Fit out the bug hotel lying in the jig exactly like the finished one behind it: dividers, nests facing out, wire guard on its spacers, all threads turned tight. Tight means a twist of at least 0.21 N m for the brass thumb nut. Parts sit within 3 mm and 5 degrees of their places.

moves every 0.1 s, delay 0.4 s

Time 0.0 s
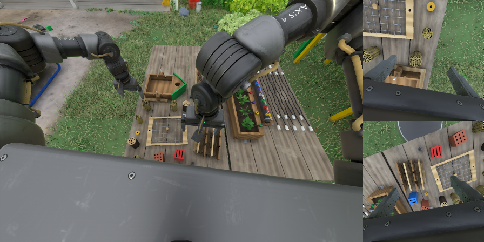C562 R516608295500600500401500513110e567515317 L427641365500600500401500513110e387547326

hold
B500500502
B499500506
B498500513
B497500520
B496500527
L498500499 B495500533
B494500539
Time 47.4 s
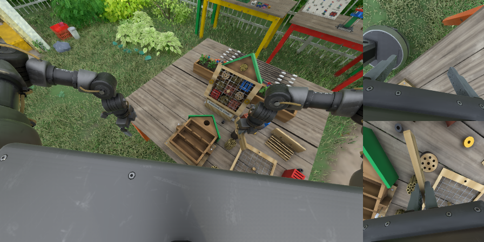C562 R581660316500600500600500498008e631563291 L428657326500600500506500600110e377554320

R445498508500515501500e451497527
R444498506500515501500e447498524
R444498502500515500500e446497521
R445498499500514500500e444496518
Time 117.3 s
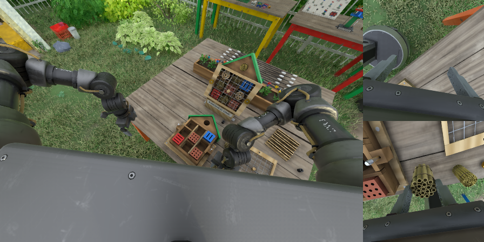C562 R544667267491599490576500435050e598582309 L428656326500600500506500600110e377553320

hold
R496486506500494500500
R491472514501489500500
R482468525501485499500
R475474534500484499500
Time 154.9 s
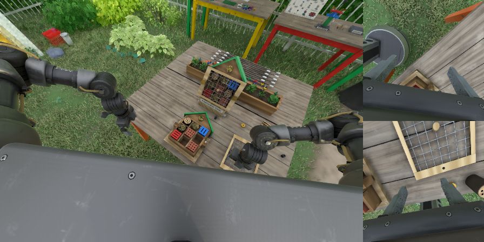C562 R574680275500600500580500439072e629584285 L428656326501600500506500600110e377553320

R525506448500495500500
R523508454500495500500
R518511465500496500500
R512510478
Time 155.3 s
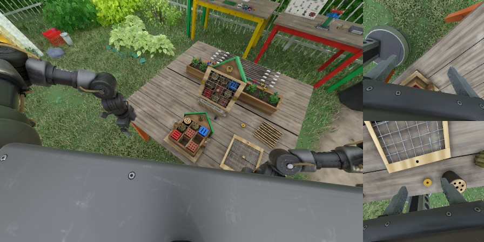C562 R584682253500600500583500445072e642585264 L428657325501600500506500600110e377553320

R505505491
hold
hold
hold
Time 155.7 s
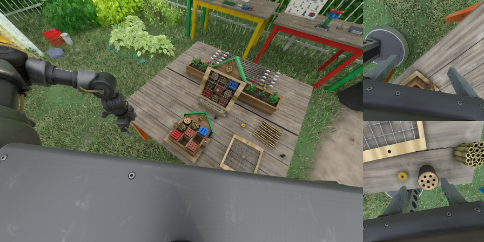C561 R593686236501600499586499450072e651581239 L428656326500600500506500600110e377553320

R500510499
R501519499
R501521500
R501517500e495510507
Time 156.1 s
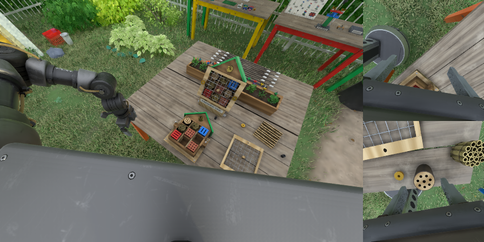C562 R594687234500600500587500450072e652581235 L428656325500600500506500600110e377553320

R499511500
R500504500
hold
R500499500501499500471
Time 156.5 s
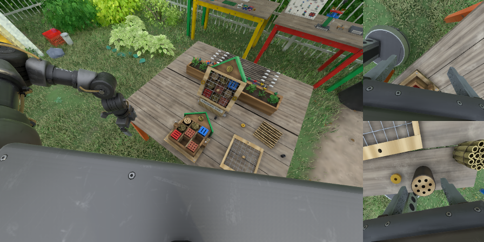C562 R594694234500600500587500450072e650585237 L428656326500600500506500600110e377553320

hold
R500500499500500500500
hold
hold
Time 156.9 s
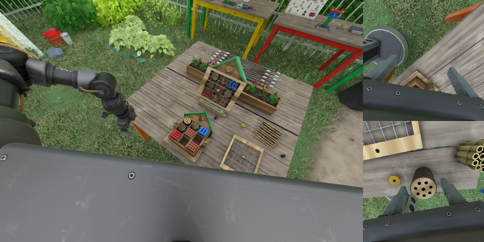C562 R594696234500600500587500450072e649586238 L428657326500600500506500600110e377553320

hold
R500498501
R500490501
R500481500500500500490
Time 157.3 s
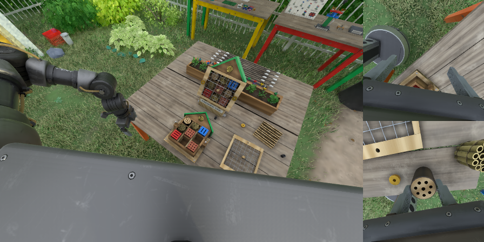C562 R594695234500600500587500450051e649586237 L428657326500600500506500600110e377553320

R500476499
R500477499
R500486500
R500495500
R500499500
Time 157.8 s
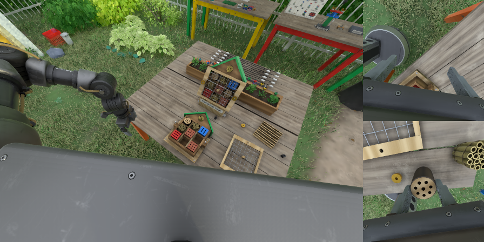C562 R594690234500600500587500450051e650583236 L428657325500600500506500600110e377553320

hold
hold
hold
hold
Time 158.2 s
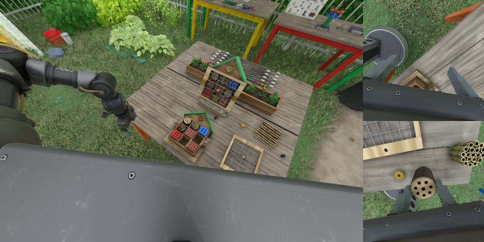C562 R594685234500600500587500450051e652579235 L428657326500600500506500600110e377553320

R487496511500497500500
R473492524500494500500
R463489534500492500500
R460488539499491500500e460525593
R459487541499491500500e444521604
R461487541500491499500e433514598
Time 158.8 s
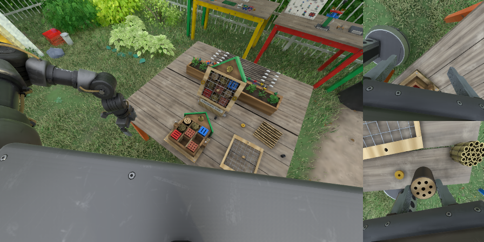C561 R592685236500600500587500452051e652580237 L428656326500600500506500600110e377553320

R460487540500490498500e428506587
R459487540500490499500e429493574
R459487540500491499500e435482562
R459487540500491499500e443479549
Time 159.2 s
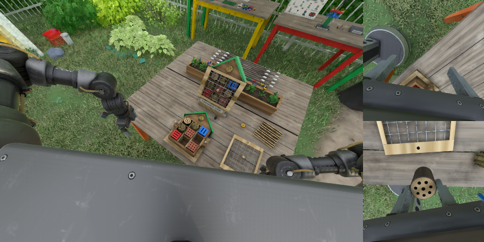C562 R576680250499600500593501462051e637590268 L428656325500600500506500600110e377553320

R459487540500490500500e453478536
R460487541500490500500
R461487542501491500500
R463487543501491501500
